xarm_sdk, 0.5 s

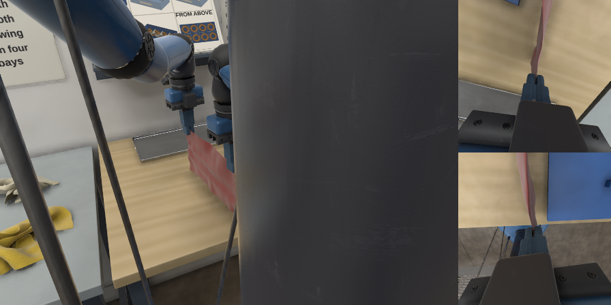R 356 -116 154, -1 0 -100, 15 -99 0, 2. L 604 -81 154, 0 0 -100, -14 99 0, 2. Base. Camera -196 108 500, 82 -32 -47, -39 -92 -5
right.set_servo_cartesian([355.8, -116.5, 153.8, 179.8, 0.4, 8.6])
right.set_gripper_position(22)
left.set_servo_cartesian([603.7, -81.4, 153.9, 179.9, -0.1, -171.8])
left.set_gripper_position(22)
base.move(0.0, 0.0, 0.0)

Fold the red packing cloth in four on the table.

right.set_servo_cartesian([352.8, -95.3, 128.0, 179.9, 0.1, 8.2])
right.set_gripper_position(0)
left.set_servo_cartesian([600.6, -59.6, 127.7, 180.3, 0.0, -171.8])
left.set_gripper_position(0)
